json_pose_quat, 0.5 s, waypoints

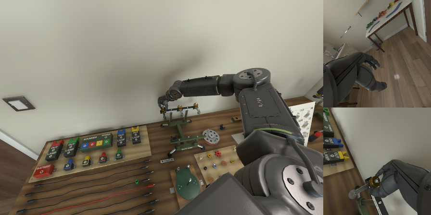R 592 -326 1022, -6 1 -100, 98 20 -5, 20, tips 12 16 104, 13 61 105, 6 37 58, -8 35 51, -18 33 46. L 469 685 1109, -1 0 -100, 8 -100 0, 44, tips 12 -11 105, 20 -67 105, 6 -68 105, -8 -34 55, -18 -33 50. Base. Head -30 43. Camera 125 -41 1543, 63 -37 -68, -51 -86 0
{"right": {"position": [0.592, -0.326, 1.022], "rotation": [0.025, -0.633, -0.774, 0.014], "gripper": 0.020, "thumb": [0.012, 0.016, 0.104], "index": [0.013, 0.061, 0.105], "middle": [0.006, 0.037, 0.058], "ring": [-0.008, 0.035, 0.051], "little": [-0.018, 0.033, 0.046]}, "left": {"position": [0.469, 0.685, 1.109], "rotation": [0.001, -0.999, -0.040, 0.005], "gripper": 0.044, "thumb": [0.012, -0.011, 0.105], "index": [0.020, -0.067, 0.105], "middle": [0.006, -0.068, 0.105], "ring": [-0.008, -0.034, 0.055], "little": [-0.018, -0.033, 0.050]}, "base": [0.000, 0.000, 0.000], "head": [-0.531, 0.752]}

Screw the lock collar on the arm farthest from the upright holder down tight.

{"right": {"position": [0.593, -0.328, 1.024], "rotation": [0.020, -0.290, -0.957, -0.007], "gripper": 0.021, "index": [0.012, 0.062, 0.105], "middle": [0.006, 0.036, 0.062], "ring": [-0.008, 0.035, 0.054], "little": [-0.018, 0.034, 0.049]}, "left": {"position": [0.469, 0.686, 1.109], "rotation": [0.004, -0.999, -0.035, 0.000]}, "head": [-0.530, 0.752]}
